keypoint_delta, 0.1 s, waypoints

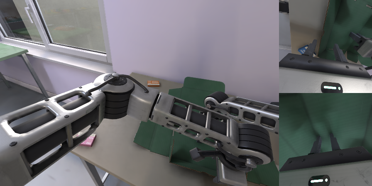R 267 512 337, 0 100 0, -30 0 -95, 29. L 242 436 175, 14 98 17, 28 -20 94, 56. Base. Camera 527, 0 62 79, 100 0 0

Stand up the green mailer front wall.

R502507500499501504496500496 L499500502499502495501500503 B500500500
